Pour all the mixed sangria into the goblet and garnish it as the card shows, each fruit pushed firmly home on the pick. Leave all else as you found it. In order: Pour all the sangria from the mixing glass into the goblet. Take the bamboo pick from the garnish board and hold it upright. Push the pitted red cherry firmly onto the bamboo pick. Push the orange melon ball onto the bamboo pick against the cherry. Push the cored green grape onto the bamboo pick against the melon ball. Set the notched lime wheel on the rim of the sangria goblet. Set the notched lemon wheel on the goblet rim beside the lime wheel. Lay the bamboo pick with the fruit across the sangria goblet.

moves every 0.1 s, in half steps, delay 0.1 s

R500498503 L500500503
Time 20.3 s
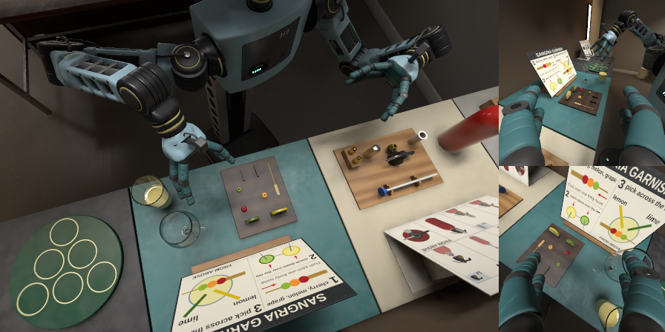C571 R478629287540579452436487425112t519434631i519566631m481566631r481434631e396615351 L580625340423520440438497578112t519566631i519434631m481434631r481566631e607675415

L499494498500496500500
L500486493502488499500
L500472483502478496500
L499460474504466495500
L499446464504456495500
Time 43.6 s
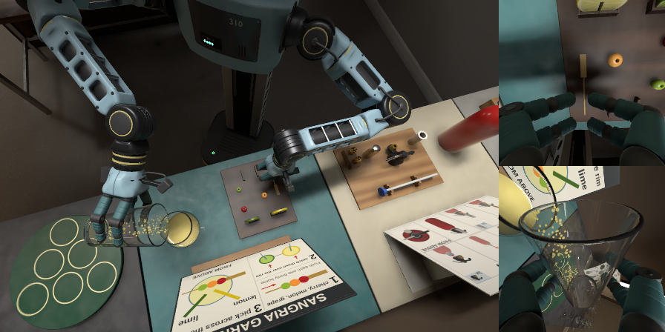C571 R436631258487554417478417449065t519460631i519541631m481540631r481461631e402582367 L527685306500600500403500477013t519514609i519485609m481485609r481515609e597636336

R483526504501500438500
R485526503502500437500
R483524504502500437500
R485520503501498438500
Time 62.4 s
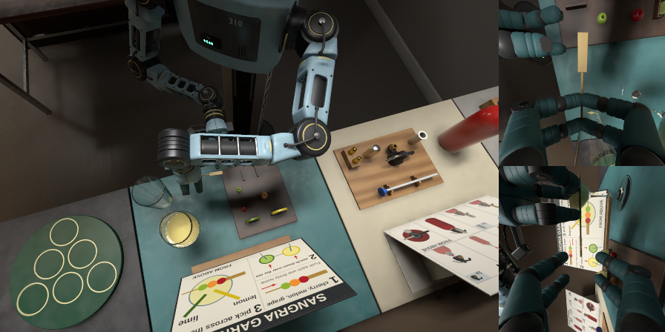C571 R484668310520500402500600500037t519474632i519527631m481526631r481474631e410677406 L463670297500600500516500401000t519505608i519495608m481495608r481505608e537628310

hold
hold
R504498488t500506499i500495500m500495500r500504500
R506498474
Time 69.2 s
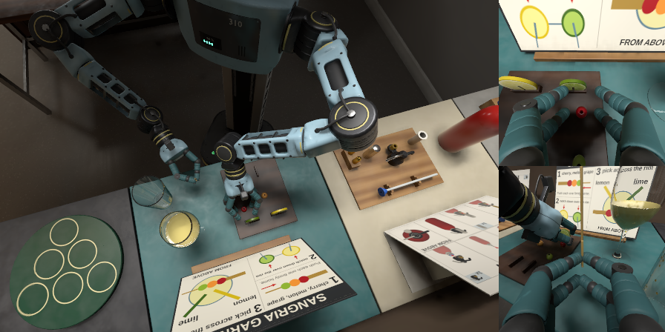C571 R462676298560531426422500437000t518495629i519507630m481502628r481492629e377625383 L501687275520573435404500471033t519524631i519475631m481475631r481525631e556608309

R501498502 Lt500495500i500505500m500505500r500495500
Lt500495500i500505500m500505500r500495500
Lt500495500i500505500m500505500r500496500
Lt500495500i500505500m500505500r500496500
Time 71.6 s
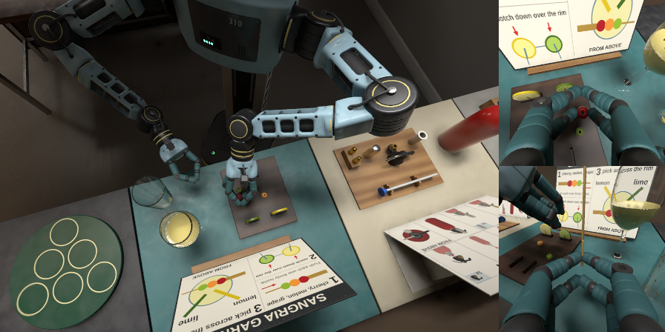C571 R462676298560531426423500437000t519495630i519507630m481502628r481492629e377625383 L496665283490575434401492507000t519505631i519492631m481487631r481516631e574597316

L476428532503570515500t500498499
L473428531503570515500
L473426531504570517500
L472426530504570517500
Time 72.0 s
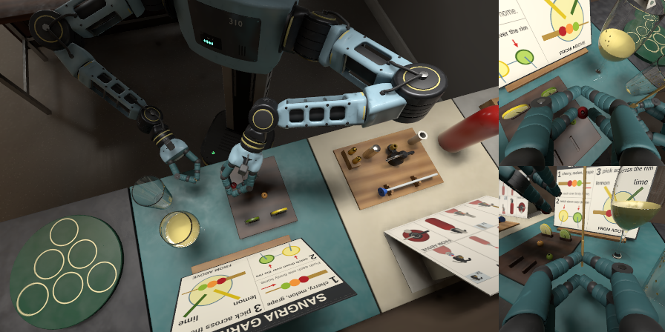C571 R463676298560531426423500437000t519495630i519507630m481502628r481492629e377625383 L492654288461575446411485542000t519505631i519492631m481487631r481516631e588598325

L474426528503570518500
L472428527503570518500e537504535
L476432524503564518500e524504524
L476438522503556515500
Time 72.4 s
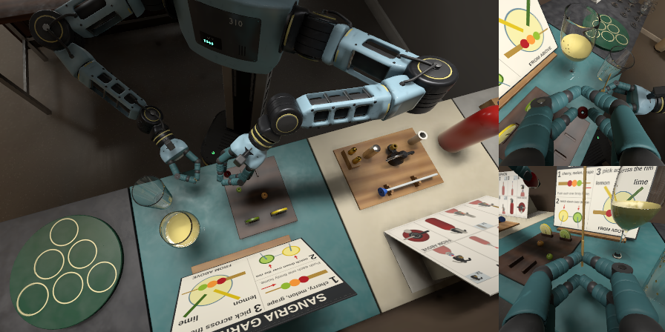C571 R463676298560531426422500437000t519495630i519507630m481502628r481492629e377625383 L487643293439572466434477571000t519505631i519492631m481487631r481516631e595600331

L480450517502544513500
L485462513502534510500i500504498
L491476509502522506500
L496486505501512504500
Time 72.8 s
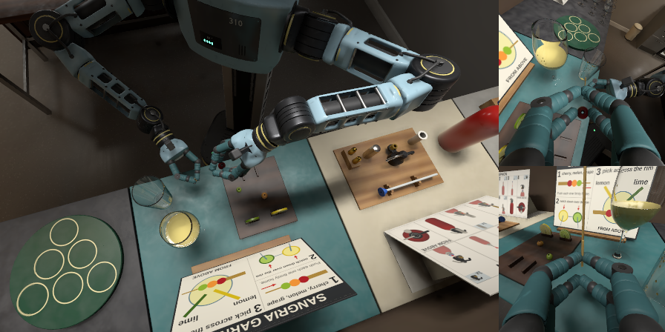C571 R463676298560531426422500437000t519495630i519507630m481502628r481492629e377625383 L484636295429568481451473583000t519505631i519492631m481487631r481516631e595600331

L498494504
hold
hold
Rt499523486i500460465
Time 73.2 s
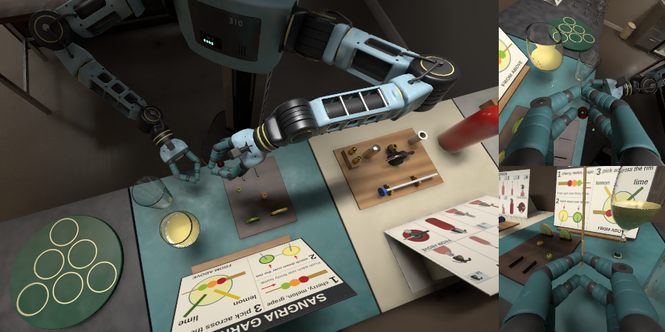C571 R463676298560531426422500437000t519495630i519507630m481502628r481492629e377625383 L484635295428567482453472584000t519505631i519492631m481487631r481516631e595600331

hold
hold
hold
L481500491
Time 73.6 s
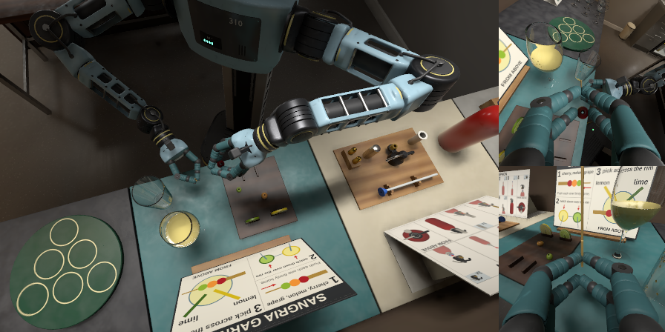C571 R463676298560531426422500437000t518495630i519507630m481502628r481492629e377625383 L484635295428567482453472584000t519505631i519492631m481487631r481516631e595600331

L461500479500500497500t500499499
L440500467
L431500461500500497500
L434500466502500499500t500498499
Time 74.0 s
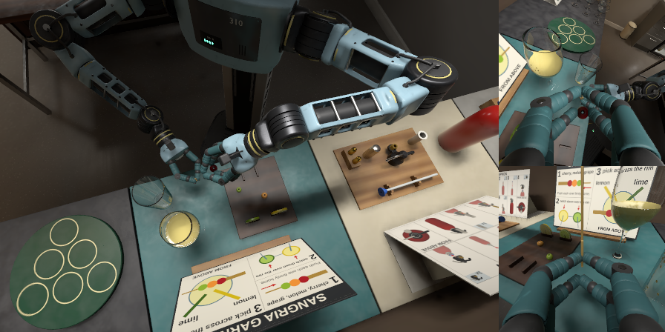C571 R463676298560531426422500437000t518495630i519507630m481502628r481492629e377625383 L477636291429569483453472584000t519506631i519493630m481487631r481516631e588597325

L445500470i500503499
L459502480500500500500e454482476
L470506489
L483512497
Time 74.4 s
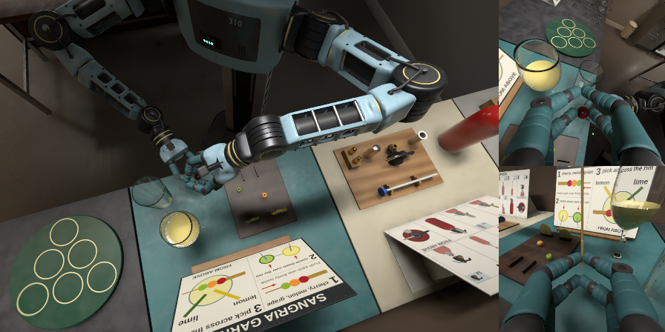C571 R463676298560531426422500437000t518495630i519507630m481502628r481492629e377625383 L469636287430569484453472584000t519506631i519492631m481487631r481516631e580594321

L490516502
L493520505
L496522508
L495532511
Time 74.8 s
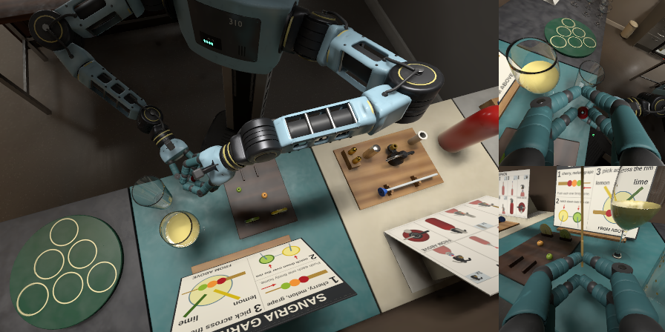C571 R463676298560531426422500437000t518495630i519507630m481502628r481492629e377625383 L467639287429569484453472584000t519506631i519492631m481487631r481516631e579594320

L493544515
L491560519
L489568520
L489570520
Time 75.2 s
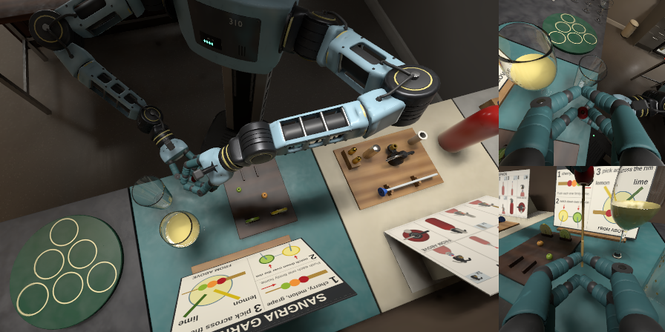C571 R463676298560531426422500437000t518495630i519507630m481502628r481492629e377625383 L466648289429569483453472584000t519506631i519492631m481487631r481516631e577595319

L489568520
L493554517i500504498e482508488
L495540513e484502492
L497528510
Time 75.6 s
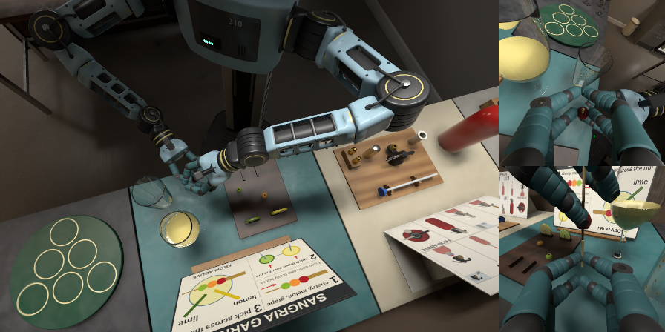C571 R462676298560531426422500437000t518495630i519507630m481502628r481492629e377625383 L464657291429569484453472584000t519506631i519493630m481487631r481516631e575597317

L497522507
L499514506
hold
hold
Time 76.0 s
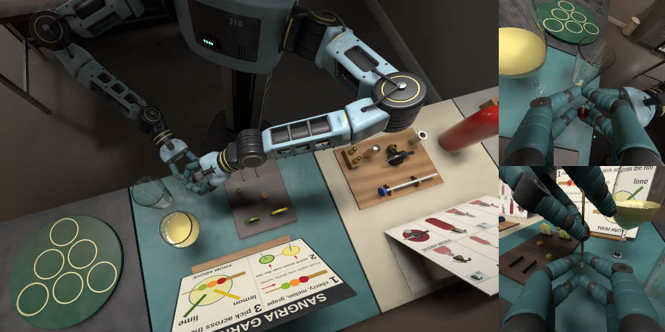C571 R462676299560531426422501437000t518495630i519507630m481502628r481492629e377625383 L464660292429569484453472584000t519506631i519493630m481487631r481516631e574597317

hold
hold
L500494500
L502488499i500503499
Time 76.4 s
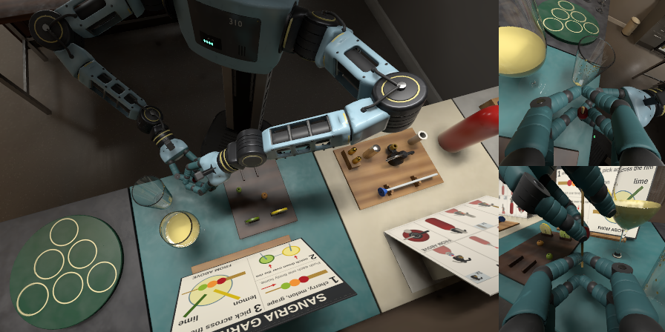C571 R462676299560531426422501437000t518495630i519507630m481502628r481492629e377625383 L464660292429569484453472584000t519506631i519493630m481487631r481516631e574597317

hold
hold
hold
hold
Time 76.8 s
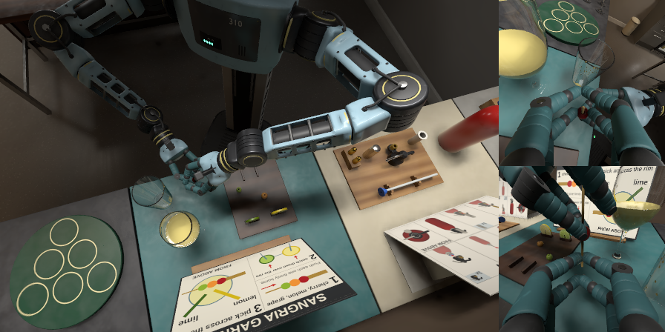C571 R463676298560531426422500437000t519495630i519507630m481502628r481492629e377625383 L464659291429569484453472584000t519506631i519492631m481487631r481516631e574597317

hold
Lt500506500i500496500m500499499r500500499
Lt500520501i500482501m500488500r500510500
Lt500526501i500473501m500480500r500517500
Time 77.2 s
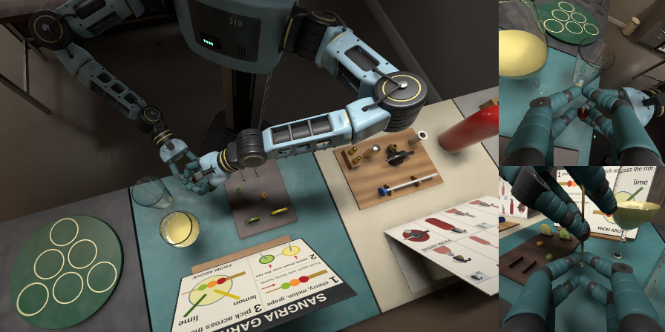C571 R463676298560531426422501437000t518495630i519507630m481502628r481492629e377625383 L464658291429569483453472584008t519512631i519488631m481484631r481518631e574597317

Lt500523500
Lr500511500
Li500494499
Ri499460464 Lt500501500
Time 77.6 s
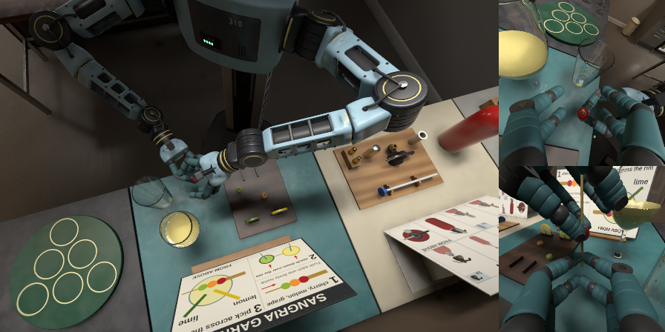C571 R463676298560531426422500437000t518495630i519507630m481502628r481492629e377625383 L464658291429569483453472584053t519535631i519466632m481467631r481533631e574597317

L502496503
L517484507t500499500i500501500m500499500
L537468511i500501500
L569460518497500500500
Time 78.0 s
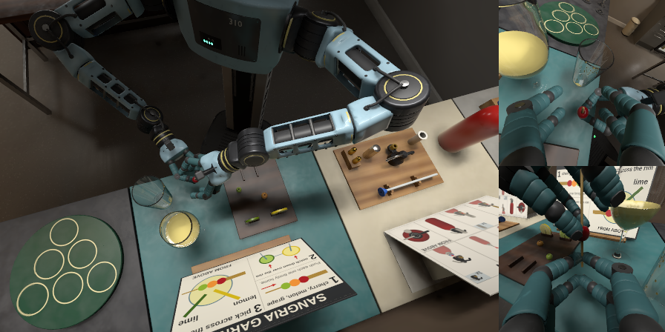C571 R462676298560531426422500437000t518494630i519507630m481502628r481492629e377625383 L466656292429569483453472584052t519534631i519466631m481466631r481534631e577597318

L597462520496498501500
L619488516490496500500
L628516508484494499500
L630544501478492496500
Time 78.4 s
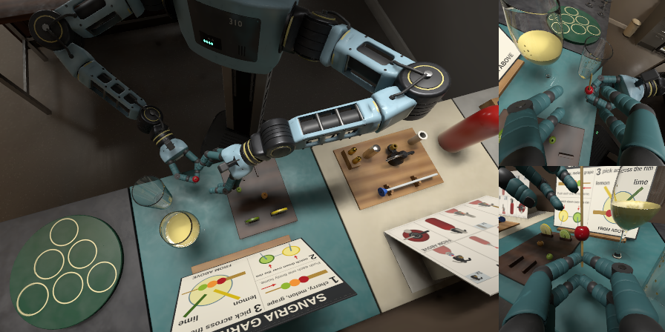C571 R463676299560531426423500437000t518494630i519507630m481502628r481492629e377625383 L483653294430568479452476584052t519534631i519466631m481466631r481534631e594603329

L630558494475490496500
L630566494474490494500
L629570492474490494500
L624574491474490494500e552552620
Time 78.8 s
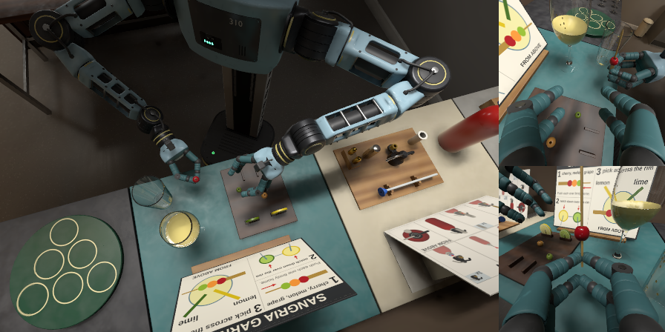C571 R463676298560531426423500437000t518494630i519507630m481502628r481492629e377625383 L504663292432565466447489584052t519534631i519466631m481466631r481534631e607616347

L611580491475490496500e534530601
L581580490482492495500e518506556
L545572491488494496500e505494514
L518552495
